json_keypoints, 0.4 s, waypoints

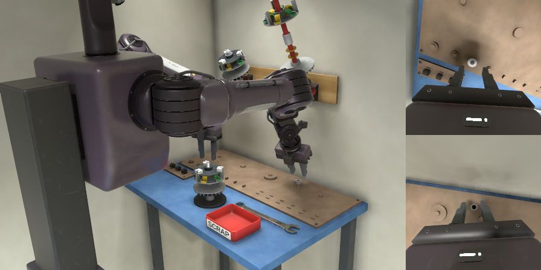R 709 -101 905, 46 5 -88, 11 -99 0, 33. L 595 228 919, 0 0 -100, 21 -98 0, 42. Base. Camera -411 -786 1472, 66 68 -31, 70 -71 -5
{"right": {"points": [653.6, -107.4, 1011.4, 706.2, -74.6, 905.2, 712.2, -127.7, 905.2]}, "left": {"points": [595.6, 228.2, 1038.9, 601.5, 197.7, 918.9, 588.7, 258.5, 918.9]}, "base": [0.0, 0.0, 0.000]}

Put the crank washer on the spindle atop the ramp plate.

{"right": {"points": [653.2, -108.3, 1012.1, 705.9, -75.4, 906.0, 711.9, -128.5, 906.0]}, "left": {"points": [598.2, 231.8, 1028.0, 602.9, 201.6, 907.8, 594.3, 263.2, 908.1]}, "base": [-0.1, 0.1, 0.000]}
